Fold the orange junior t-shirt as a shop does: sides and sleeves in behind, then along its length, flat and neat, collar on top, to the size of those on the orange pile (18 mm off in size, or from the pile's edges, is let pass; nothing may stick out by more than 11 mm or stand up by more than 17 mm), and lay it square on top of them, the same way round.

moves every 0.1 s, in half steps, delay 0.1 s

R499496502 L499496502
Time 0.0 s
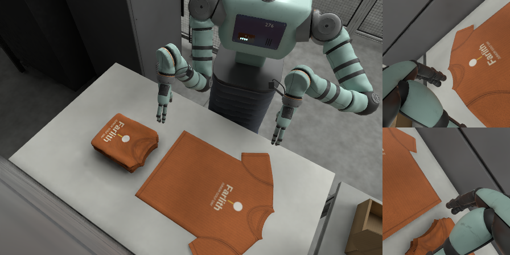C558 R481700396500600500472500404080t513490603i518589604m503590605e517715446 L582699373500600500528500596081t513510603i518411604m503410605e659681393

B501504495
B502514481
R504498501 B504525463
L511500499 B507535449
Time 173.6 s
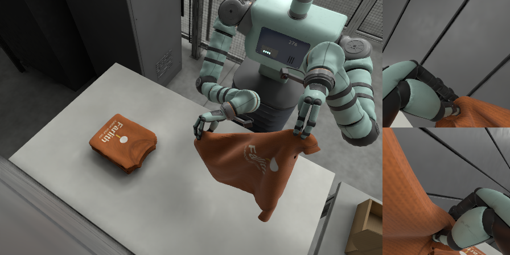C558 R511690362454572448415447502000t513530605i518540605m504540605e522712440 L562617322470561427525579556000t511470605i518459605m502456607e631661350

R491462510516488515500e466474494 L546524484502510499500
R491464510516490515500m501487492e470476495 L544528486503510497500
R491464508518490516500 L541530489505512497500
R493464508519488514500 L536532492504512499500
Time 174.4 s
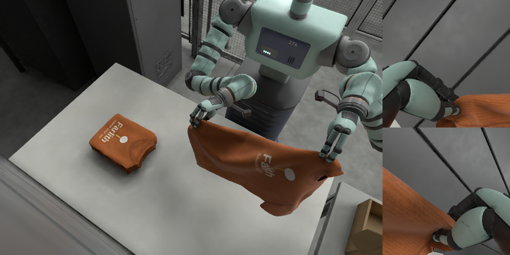C558 R508676365445573459432433471000t513531605i518540605m504540605e510702437 L580632315460565436536576555000t512470605i518459605m502456607e658673351

R491468508515490513500e473472498 L519538499505510497500
R493468508515490513500e471470498 L516536501503508497500
R493468508515490513500 L512536503502508499500
R491472508515490513500 L509536505502508499500
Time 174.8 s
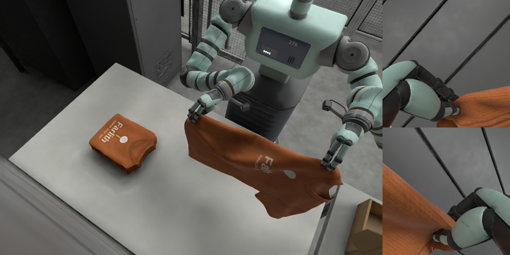C558 R506669366441572464441431458000t513531605i518540605m504540605e504696437 L584641314457568440541574554000t512470605i518459605m502456607e667679355

R493472508514490510500 L509534505502508499500
R493474508512492510500 L507532506502508499500
R493474508512492510500 L504532507502508499500
R494476507512492510500 L502530507502506499500
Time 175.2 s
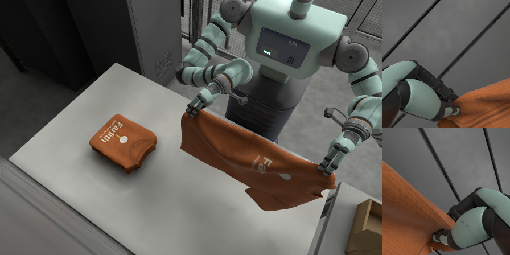C558 R504664367437570467451431447000t513531605i518540605m504540605e500692437 L586650315454569444545572552000t512470605i518458605m502456607e673684359

R496478507510494509500 L500526508502506499500
R496480507508494509500 L500522508502506499500
R496484507508494507500 L500518508502506499500
R496488505 L498510506
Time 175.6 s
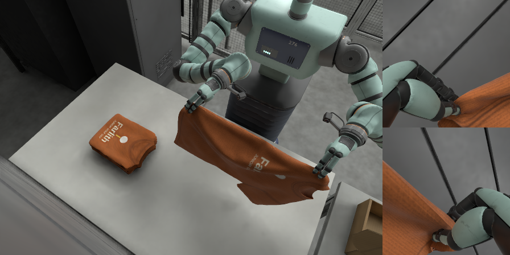C558 R503659368434568469459433438000t513531605i518540605m504540605e497687437 L586657316451571449548571551000t512470605i518458605m502456607e677688362

hold
L499498504
hold
hold
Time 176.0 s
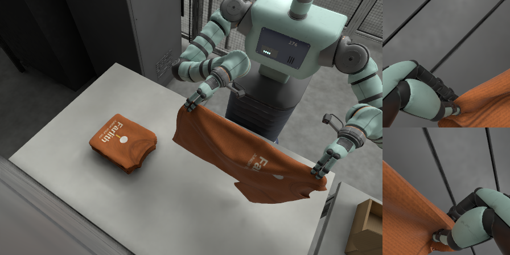C558 R503658368433568470460433437000t513531605i518540605m504540605e497687437 L586658316451571449549570551000t512470605i518458605m502456607e677689362

hold
R498498506 L499496504
L496496505
hold
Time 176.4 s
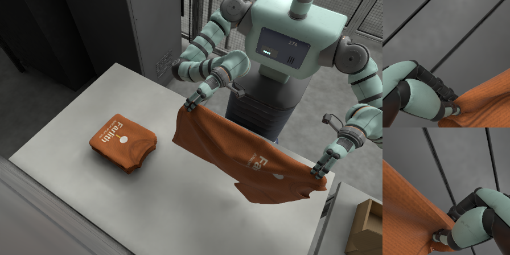C558 R503658368433568470460433437000t513531605i518540605m504540605e497687437 L586658317451571449549570551000t512470605i518458605m502456607e677689362

hold
hold
hold
hold
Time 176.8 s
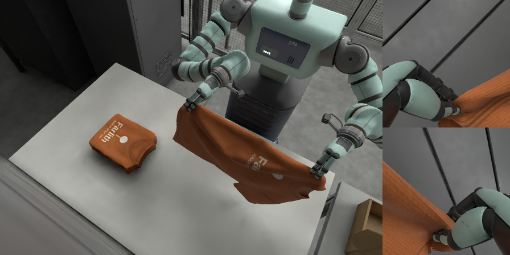C558 R503658368433568470460433437000t513531605i518540605m504540605e497687437 L586658317451571449549570551000t512470605i518458605m502456607e676689362

hold
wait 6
R499500504 L499498502
R494516498502500499500e489496507 L497506495503500497500
R490532491507500498500 L495514488508500494500
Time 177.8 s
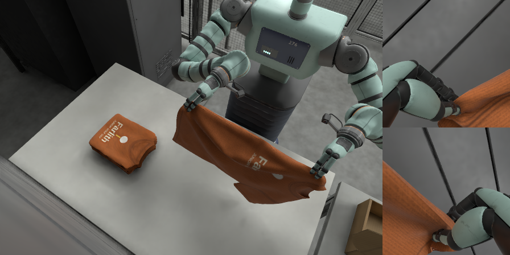C558 R503659368434568470460434437000t513531605i518540605m504540605e496687438 L586659316451571450549570552000t512470605i518458605m502456607e676688362

R490542485507500496500 L494520484511500493500
R488544484508500494500 L493524481512500493500
R487542481510498495500 L490524478512500493500
R485540479510498495500 L488526478511500493500
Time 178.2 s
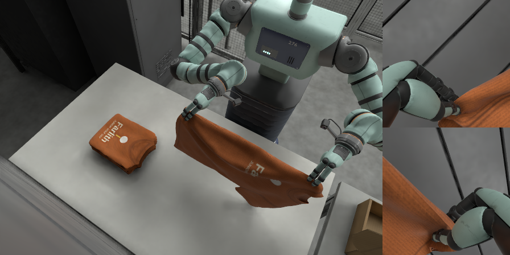C558 R500668365435572474458438434000t513531605i518540605m504540605e495688439 L585664313455577455552564557000t512470605i518459605m502456607e675687361

R483538478508500494500e493490504 L486528477511500493500
R482536476509500492500 L482530476510500495500
R481534473509498492500 L481530473508500494500
R479534471510498495500 L479530471508500494500
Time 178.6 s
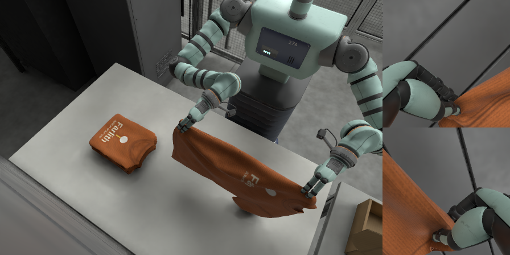C558 R496678358439577480455446429000t513531605i518540605m504540605e494687440 L581672306459583463556555562000t512470605i518459605m502456607e670687359

R480530469510500495500 L479530471508500494500
R480530469508500494500 L480532469508500494500
R480530469508498494500 L480532469507500496500
R480530469508498494500 L480532469508500494500
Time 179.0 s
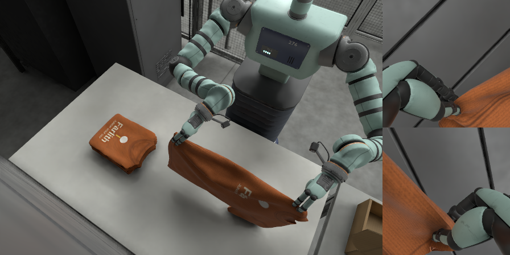C558 R492685352442580485453452426000t513531605i518540605m504540605e495685438 L577679299463587468558549565000t512470605i518459605m502456607e666687357

R480532469508498494500e505480485 L479530471508500494500
R479534471510500495500e507480483 L479532471510498495500i496526484
R481532472511500493500 L479532471510498495500
R481532472509498492500 L479532471508500494500
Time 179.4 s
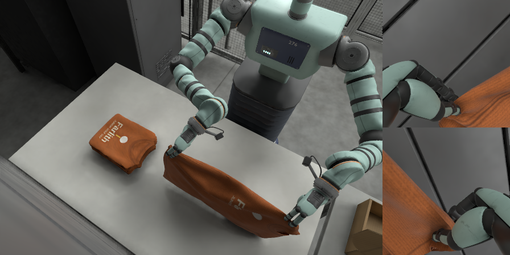C558 R488694345446583491451460422000t513531604i518540605m504540605e496682435 L572687292466591474560542569000t512470605i518459605m502456607e658687356

R481532472508498494500 L481530472508500494500
R483530474508498494500 L483530474508500494500
R484528476508498494500 L484528476508500494500
R486528477508500494500 L484526476508500494500
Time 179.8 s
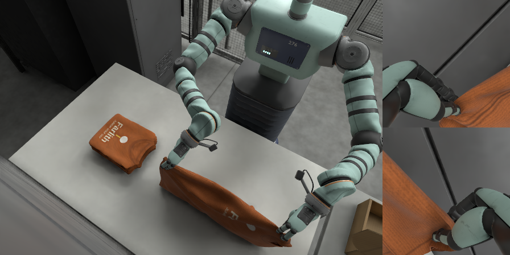C558 R483702338450587497450468420000t513531604i518540605m504540605e499679431 L568695285470594481562534571000t512470605i518459605m502456607e650685354

R486526477508500494500 L485524479508500494500
R487524480507498496500 L487522481507498496500
R491520483507498496500 L486520483506498495500
R492518485506500495500 L489516486504500495500
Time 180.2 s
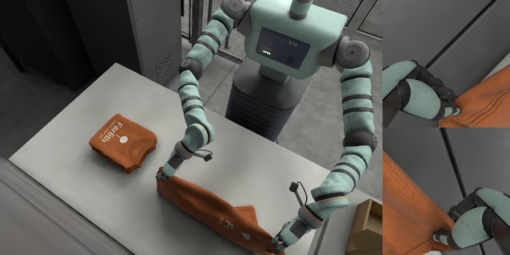C558 R480709332454589504449477417000t513531604i518540605m504540605e507675424 L564703279475596488563526573000t512470605i518459605m502457607e639682353

R494508492 L495508494
L498500501500500500500
hold
L501494504
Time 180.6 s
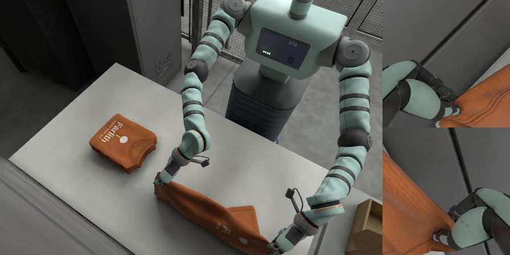C558 R479712329455589506448479417000t513531604i518540605m504540605e510674422 L563705277476597490563523574000t512470605i518459605m502457607e637681353

hold
hold
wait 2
R505504512 L505506510
R509514519 L509516517
